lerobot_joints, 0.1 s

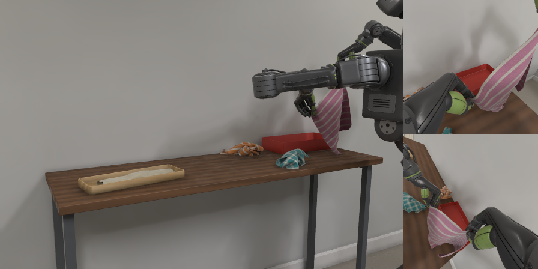R joints 104 49 -67 117 91 -85 38, 420 -122 384, 2 2 -100, 84 55 3, 0, tips 15 46 121, 21 56 125, 5 52 123, -13 52 122, -28 53 109. L joints 76 57 -79 132 55 -52 86, 417 63 212, -5 -56 -83, -99 15 -4, 0, tips 8 -41 124, 18 -46 124, 5 -52 128, -13 -47 122, -28 -49 110. Torso joints 404. Base. Camera -851 1285 376, 88 -45 -16, -46 -89 0
{"right_j1.pos": 104.4, "right_j2.pos": 48.7, "right_j3.pos": -66.6, "right_j4.pos": 117.0, "right_j5.pos": 90.9, "right_j6.pos": -84.8, "right_j7.pos": 38.5, "right_grip.pos": 0, "right_thumb_x.pos": 15.3, "right_thumb_y.pos": 46.1, "right_thumb_z.pos": 121.2, "right_index_x.pos": 20.6, "right_index_y.pos": 56.4, "right_index_z.pos": 125.0, "right_middle_x.pos": 4.6, "right_middle_y.pos": 52.0, "right_middle_z.pos": 123.3, "right_ring_x.pos": -12.5, "right_ring_y.pos": 51.6, "right_ring_z.pos": 122.1, "right_little_x.pos": -27.9, "right_little_y.pos": 52.9, "right_little_z.pos": 109.3, "left_j1.pos": 76.1, "left_j2.pos": 57.0, "left_j3.pos": -78.9, "left_j4.pos": 131.8, "left_j5.pos": 55.0, "left_j6.pos": -51.9, "left_j7.pos": 85.6, "left_grip.pos": 0, "left_thumb_x.pos": 7.9, "left_thumb_y.pos": -41.1, "left_thumb_z.pos": 123.7, "left_index_x.pos": 17.8, "left_index_y.pos": -46.2, "left_index_z.pos": 124.0, "left_middle_x.pos": 4.7, "left_middle_y.pos": -52.3, "left_middle_z.pos": 127.6, "left_ring_x.pos": -12.5, "left_ring_y.pos": -47.0, "left_ring_z.pos": 122.0, "left_little_x.pos": -27.9, "left_little_y.pos": -49.3, "left_little_z.pos": 109.6, "t1.pos": 404.1, "forward.pos": 0.0, "left.pos": 0.0, "turn_left.pos": 0.0}

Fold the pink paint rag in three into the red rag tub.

{"right_j1.pos": 104.8, "right_j2.pos": 49.5, "right_j3.pos": -67.3, "right_j4.pos": 118.9, "right_j5.pos": 88.3, "right_j6.pos": -85.7, "right_j7.pos": 43.4, "right_grip.pos": 0, "right_thumb_x.pos": 17.1, "right_thumb_y.pos": 59.0, "right_thumb_z.pos": 115.3, "right_index_x.pos": 20.0, "right_index_y.pos": 45.2, "right_index_z.pos": 120.7, "right_middle_x.pos": 4.7, "right_middle_y.pos": 50.3, "right_middle_z.pos": 122.5, "right_ring_x.pos": -12.5, "right_ring_y.pos": 51.6, "right_ring_z.pos": 122.1, "right_little_x.pos": -27.7, "right_little_y.pos": 53.4, "right_little_z.pos": 109.3, "left_j1.pos": 80.1, "left_j2.pos": 56.8, "left_j3.pos": -78.0, "left_j4.pos": 133.2, "left_j5.pos": 57.4, "left_j6.pos": -58.2, "left_j7.pos": 85.2, "left_grip.pos": 0, "left_thumb_x.pos": 17.4, "left_thumb_y.pos": -65.4, "left_thumb_z.pos": 113.6, "left_index_x.pos": 19.7, "left_index_y.pos": -35.5, "left_index_z.pos": 119.4, "left_middle_x.pos": 4.6, "left_middle_y.pos": -41.9, "left_middle_z.pos": 122.1, "left_ring_x.pos": -12.5, "left_ring_y.pos": -47.0, "left_ring_z.pos": 122.1, "left_little_x.pos": -27.8, "left_little_y.pos": -49.3, "left_little_z.pos": 109.6, "t1.pos": 404.1, "forward.pos": -0.1, "left.pos": 0.0, "turn_left.pos": 0.0}
